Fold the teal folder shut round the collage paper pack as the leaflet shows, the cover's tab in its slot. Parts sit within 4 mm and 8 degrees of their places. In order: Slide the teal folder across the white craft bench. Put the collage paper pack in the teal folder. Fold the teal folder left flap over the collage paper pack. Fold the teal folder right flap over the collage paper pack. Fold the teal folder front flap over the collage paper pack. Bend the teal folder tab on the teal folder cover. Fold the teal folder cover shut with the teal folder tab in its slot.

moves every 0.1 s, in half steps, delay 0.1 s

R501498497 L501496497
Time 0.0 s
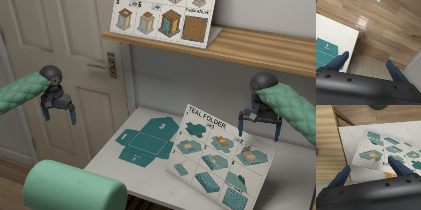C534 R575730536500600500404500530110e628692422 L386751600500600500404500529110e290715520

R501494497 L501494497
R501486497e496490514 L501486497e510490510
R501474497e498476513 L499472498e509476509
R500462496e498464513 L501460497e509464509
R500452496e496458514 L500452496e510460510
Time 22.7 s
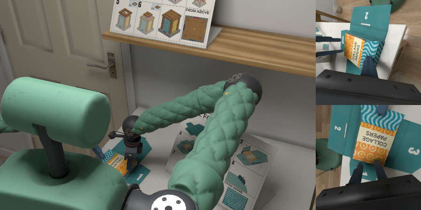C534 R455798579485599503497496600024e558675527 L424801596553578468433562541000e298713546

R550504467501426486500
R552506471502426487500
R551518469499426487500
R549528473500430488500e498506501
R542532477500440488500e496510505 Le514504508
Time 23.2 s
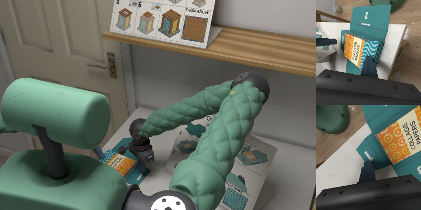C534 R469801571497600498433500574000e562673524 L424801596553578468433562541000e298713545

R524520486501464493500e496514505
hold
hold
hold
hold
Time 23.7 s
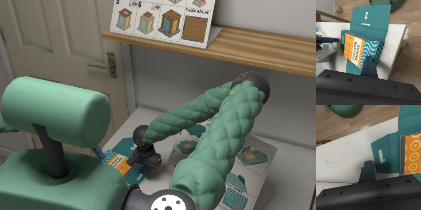C534 R475806568503600498415504552000e562673524 L424801596553578468433562541000e298713546

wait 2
R497506499e499528503
R494514501e497540504
R490510503e496540505
R487502505e497536504
R489500504e497532504
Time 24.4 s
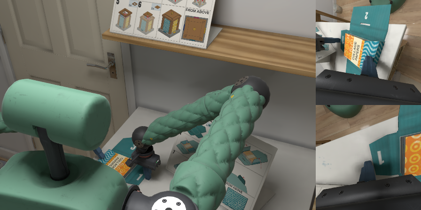C534 R473807569503600498415504552000e563677524 L424801596553578468433562541000e298713546

R496496500e498518501
R496486500505500504500 Le514510508
R496474500506500506500
R493464504503500505500
R492468502
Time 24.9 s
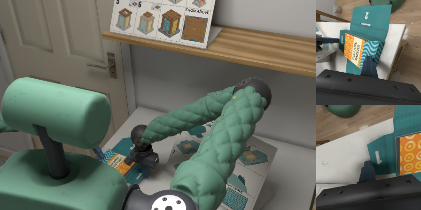C534 R472805570501600499415501552000e564677523 L424800597553579468433562541000e298712546

R487464505
R487472505
R504496495
R523524483
R524542482
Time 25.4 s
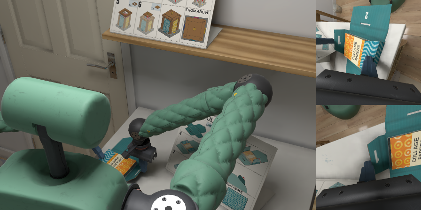C534 R470799571501600499415501552000e565675523 L424801597553579468433562541000e298713546

R515544489
R499528498502500503500
R491506505505500504500
R491494505510500513500
R494488501515500523500
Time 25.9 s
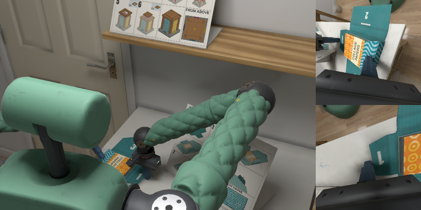C534 R473808569499600501415498552000e567680522 L424801597553579468433562541000e298713546

R500484500519500530500
R498484501519500530500
R495484503519500530500
R490486503520500532500e548536459
R489490504520500532500
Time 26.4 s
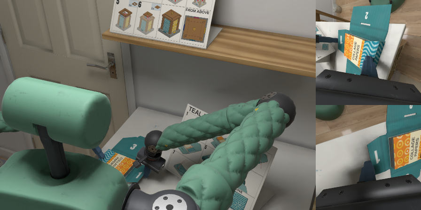C534 R471804570473595516419469550000e582686511 L424801597553579468433562541000e298713546

R485492506520500532500
R476500511517500530500
R470508517514500524500
R474498515505500509500
R480484509497500495500
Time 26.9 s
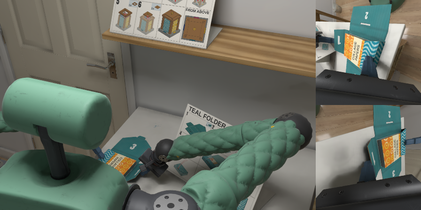C534 R467804573449581531431441542000e591699502 L424801597553579468433562541000e297713545

R477476513489500481500
R474476515484500472500e427434570
R470480517481500470500
R469488518480500468500
R474498519480500468500
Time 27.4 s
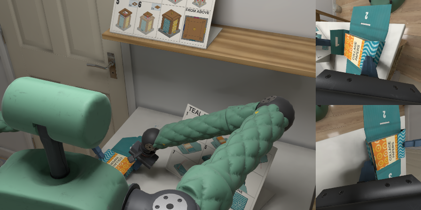C534 R460799577464591522423458547000e577687515 L424801597553579468433562541000e298712546

R478502522480500468500
R486506519480500468500
R491504521481500470540
R488500520481500486540
R485498518480500502540
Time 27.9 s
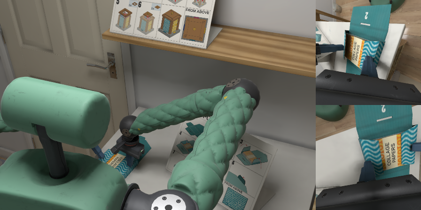C534 R454800583492600504415491552000e554681529 L424801597553579468433562541000e298712546

R484498516479500507540
R484496516480498509540
R481498515479498512540
R482498517479500512526
R482496517480500509500
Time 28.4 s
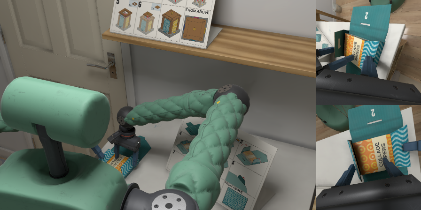C534 R449800588487598484415497552090e549690531 L424801597553579468433562541000e298712546

R482496517480500509500e459546513
R482496517481498511500e458544512
R485496515483498510500
R489502509490500508500
R497508502
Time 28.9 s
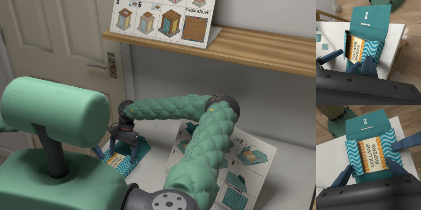C534 R444800593479591465415501552097e542699533 L424801597553579468433562541000e298712546

R501510497
R501510497
R501510497
hold
hold
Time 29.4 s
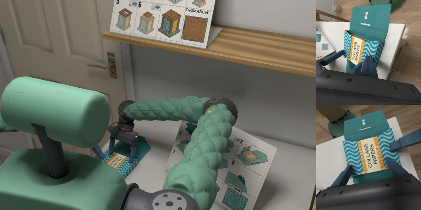C534 R444801594478591464415500553097e541701533 L424801597553579469433561541000e298712546

L495486487501500502510
L488466475507500505528
L486470458518496508500
R501510497502500499513 L489488444526494513540
L493496438529494516531
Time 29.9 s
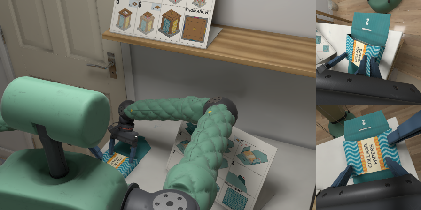C534 R444801594478590463415500553097e541701533 L422796592550583475430556544021e293709542

R501510497 L495500434531494515533
L494504437531494515500e482486487
L495504438531494515516e489492492
L492510436531494515500
L489520435531494515512
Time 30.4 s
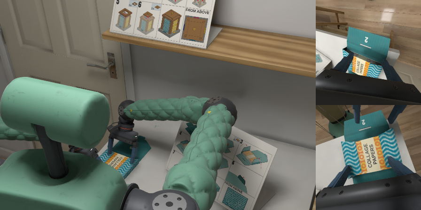C534 R444801594478590463415500552109e541701533 L420797575539592503421532552088e286704537

L490524437533494514500
L490526437533494514510
L491524443527494512500
L493522451525494511500
L501528477522496502500e513532502
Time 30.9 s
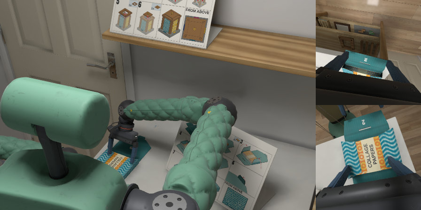C534 R444801594478590463415500552109e540701533 L417804558526591531415506553110e285712534

L506534503518498495500e510526501
L512524518509500495500
L515504523503500498500
L511482516507500496500
L508466510512500493500
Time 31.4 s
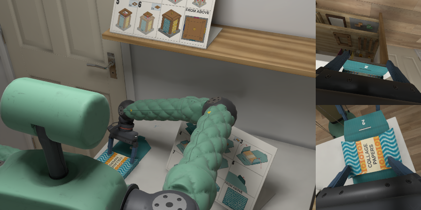C534 R444801594478590463415500552109e540701533 L419810558526587543414500551110e288718535

L509460511510500494500
L513464516
L517480523
L520494528e522494522
L517490527
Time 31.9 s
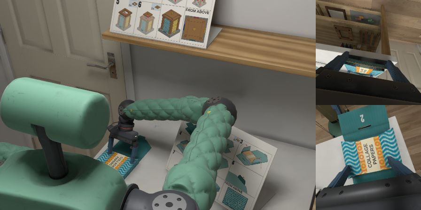C534 R444801595478591464415500553109e540701533 L421803563528583548414500551110e287716535

L516480525498500501500
L519476530493500504500
L522474536487500510500
L528478542484500511500
L527482540477500513500
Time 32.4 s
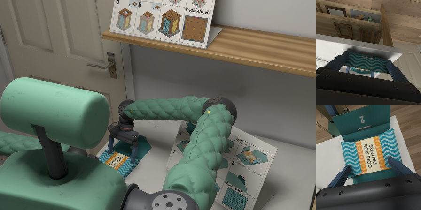C534 R444801595478591464415500553109e540701533 L426798570526586544414499551110e293713541

L523496533474500515500e550478545
L519506526475500516500e555482545
L513512516477500515500
L507514505479500512500
L503514501488500507500
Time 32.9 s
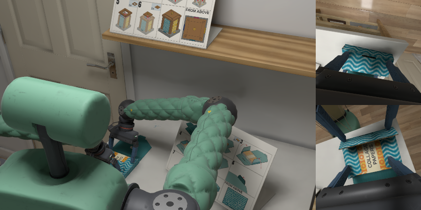C534 R444801595478591464415500553109e540701533 L431798579513596523414499552110e304708552

L501512497
L500512496
L499512494
L499510494
hold
